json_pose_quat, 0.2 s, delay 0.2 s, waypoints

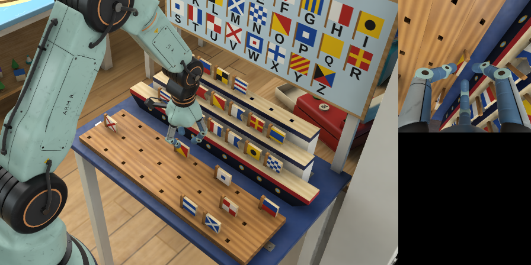R 426 29 844, 8 5 -100, 100 0 8, 34, tips 0 -26 146, 21 12 146, -22 13 146. Base. Camera -236 -592 1733, 55 47 -69, 67 -74 2
{"arm": {"position": [0.426, 0.029, 0.844], "rotation": [0.010, 0.706, 0.706, 0.048], "gripper": 0.034, "thumb": [0.000, -0.026, 0.146], "index": [0.021, 0.012, 0.146], "middle": [-0.022, 0.013, 0.146]}, "base": [0.000, 0.000, 0.000]}

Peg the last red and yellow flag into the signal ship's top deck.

{"arm": {"position": [0.426, 0.028, 0.825], "gripper": 0.011, "thumb": [0.000, -0.014, 0.146], "index": [0.011, 0.007, 0.146], "middle": [-0.012, 0.007, 0.146]}}
